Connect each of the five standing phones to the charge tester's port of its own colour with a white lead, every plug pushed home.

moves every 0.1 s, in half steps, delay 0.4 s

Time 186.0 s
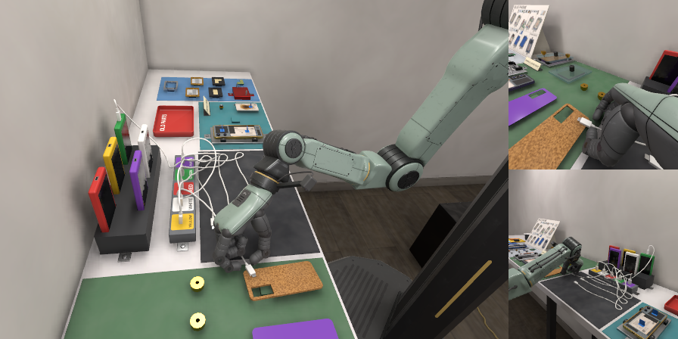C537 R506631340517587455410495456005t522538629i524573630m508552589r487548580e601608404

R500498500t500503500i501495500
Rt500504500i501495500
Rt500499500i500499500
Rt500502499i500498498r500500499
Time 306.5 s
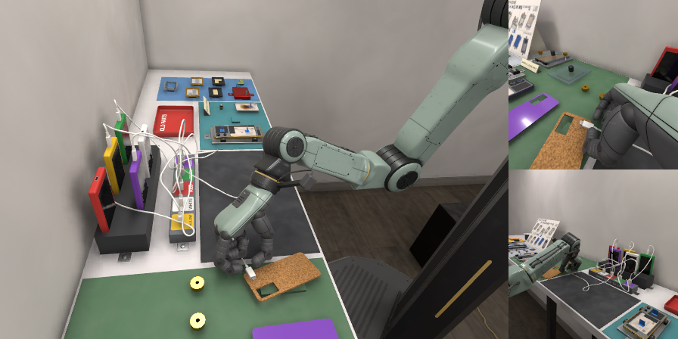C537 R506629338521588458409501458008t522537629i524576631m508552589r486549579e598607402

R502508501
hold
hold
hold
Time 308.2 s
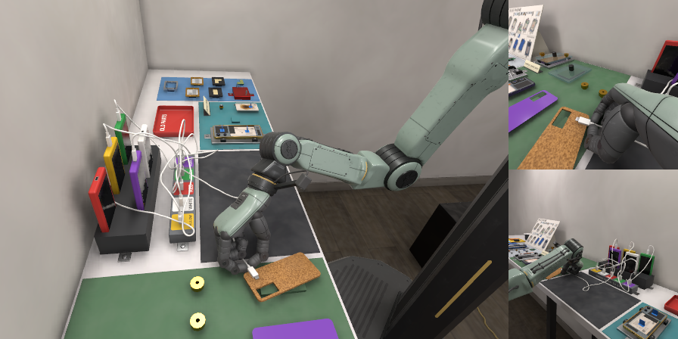C537 R506632339522586453409500458000t523544629i525564632m508552589r486549579e600607403

Rt500503498i500496498m500500497r500500497
Rm500500496
Rt500504498i501495498r500500496
R500496500t500506497i501494497m500500496r500500497
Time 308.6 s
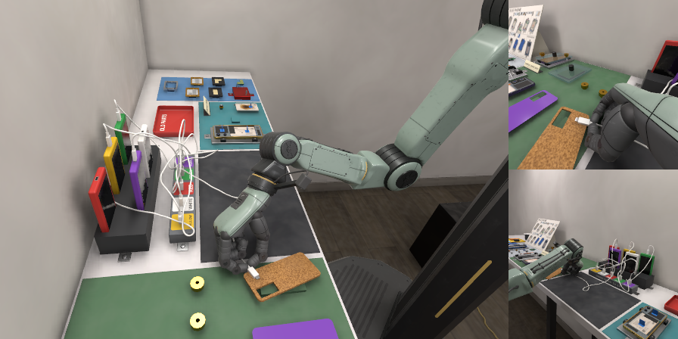C537 R506632339522586453409500458000t523546629i525563631m508552589r486549579e600607403

R500494500i501494496m500500496r500500497
R500492500t500507497i501494496m500500496r500500497
R500492500m500500496r500501497
R500494500m500500496r500501497
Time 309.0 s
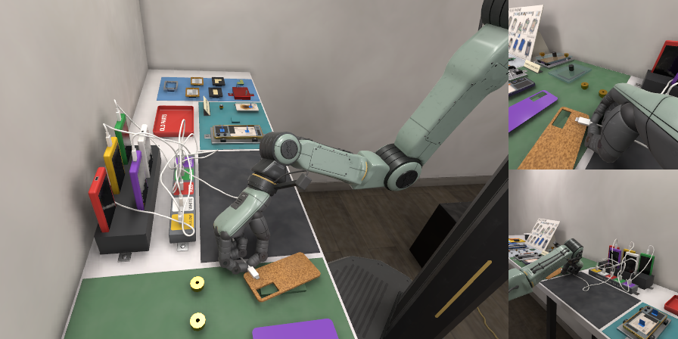C537 R506632339522586453409500458000t523546629i525562631m508552585r486549576e600607403

R500496500m500500496r500501497
Rm500501497r500501497
hold
Rm500502499r500501498
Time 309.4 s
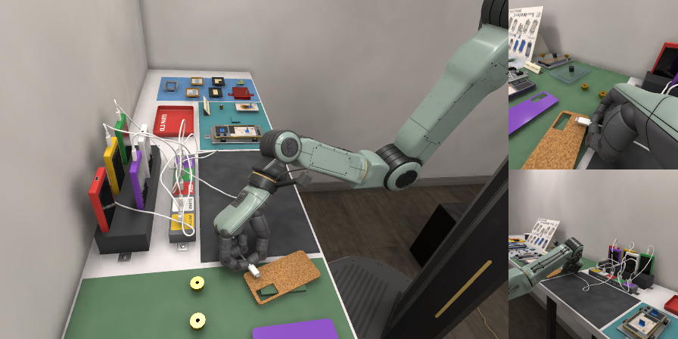C537 R506631339522586453409500458000t523547628i525561630m508552580r486549572e599607403

Rr500501499
R500496503
R498478509
R496458517502500504500
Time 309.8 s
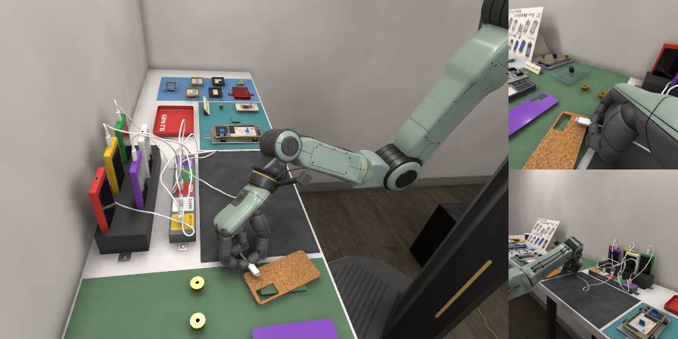C537 R506630339522586453409500458000t523547628i525561630m508554576r486551568e599607403

R496440533505494512500
R493426549508490519500
R488420562510488526500t501507497i502493496
R484422573511486530500t501508496i502492495
R481428577512484533500t501510495i502491494
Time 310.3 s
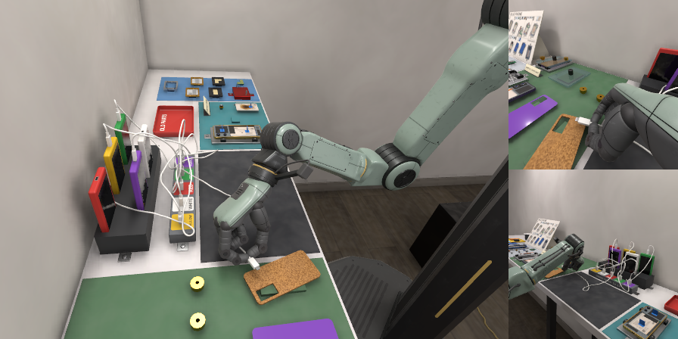C537 R506624342520587454409498458000t523547628i525561630m508554576r486551568e598607404

R474432579515482535500t501511494i500490493
R468436580515482538500t501512494i501489493
R465440580515480541500t502513493i503488492
R461446579518478544500
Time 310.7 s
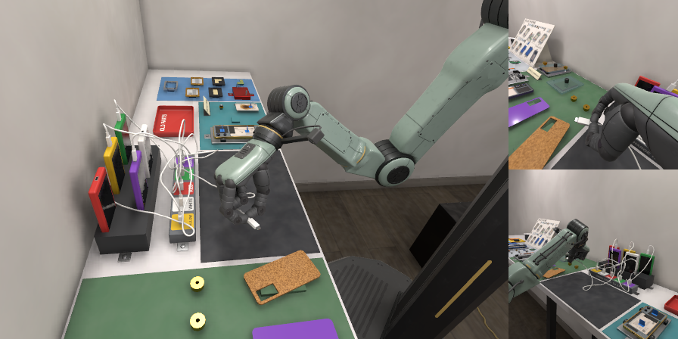C537 R501605359502593463417481447000t523548628i527561630m508554576r486551568e594606407

R452450577519478546500
R445454574519478549500
R440458570519478552500
R434464562521476553500
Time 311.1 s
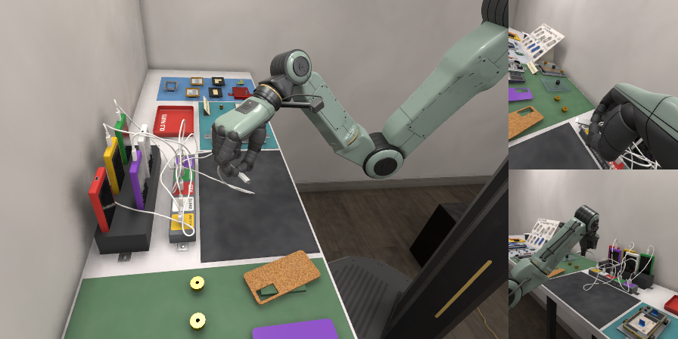C537 R493592377477594474435465432000t522548628i525561630m508554576r486551568e588603413

R428470552521476553500
R426478543521476553500
R425484534519478552500
R423490525518480548500
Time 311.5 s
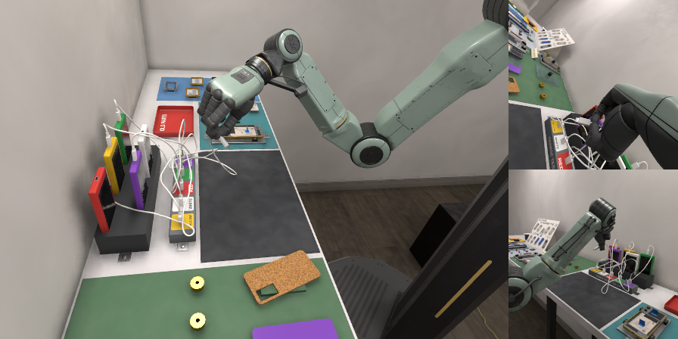C537 R480583391449584480461456419000t522548628i525561630m508554576r486551568e582600420

R423496515517480545500
R422502506515482541500
R419510498513488531500
R427514492508492519500
